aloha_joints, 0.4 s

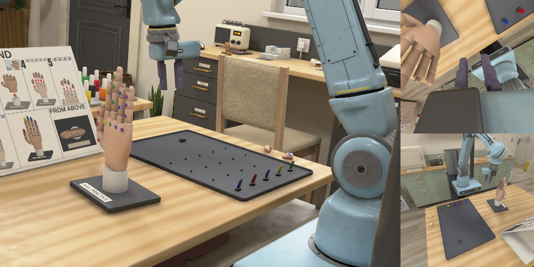R joints -8 20 1 99 -28 81 11, 509 56 249, -11 -9 -99, -39 -91 12, 24. Torso joints 501. Base. Camera -269 901 466, 60 -75 -27, -76 -64 10
[-0.134, 0.346, 0.023, 1.728, -0.483, 1.411, 0.195, 0.33, 0.501, 0.000, 0.000, 0.000]

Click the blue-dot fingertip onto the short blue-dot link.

[0.047, 0.425, 0.020, 1.792, -0.634, 1.410, -0.183, 0.43, 0.501, 0.000, 0.000, 0.000]
